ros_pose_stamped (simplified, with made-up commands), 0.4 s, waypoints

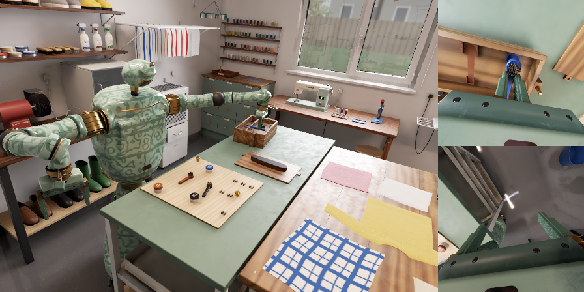R 432 -527 174, 1 0 -100, -21 -98 0, 110. L 418 712 118, 1 0 -100, 21 -98 0, 13. Base. Camera 1227 -817 757, -54 73 -42, 78 62 7
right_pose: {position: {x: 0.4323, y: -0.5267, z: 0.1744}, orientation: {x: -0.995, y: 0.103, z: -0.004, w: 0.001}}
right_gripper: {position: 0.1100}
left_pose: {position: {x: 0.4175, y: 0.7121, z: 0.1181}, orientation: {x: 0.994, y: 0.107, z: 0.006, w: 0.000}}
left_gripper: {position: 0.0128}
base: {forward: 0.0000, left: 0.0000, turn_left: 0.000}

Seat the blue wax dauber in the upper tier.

right_pose: {position: {x: 0.4323, y: -0.5267, z: 0.1744}, orientation: {x: -0.995, y: 0.100, z: 0.000, w: -0.001}}
left_pose: {position: {x: 0.4161, y: 0.7110, z: 0.1085}, orientation: {x: 0.994, y: 0.107, z: 0.006, w: 0.000}}
left_gripper: {position: 0.0067}
base: {forward: 0.0000, left: -0.0005, turn_left: 0.000}
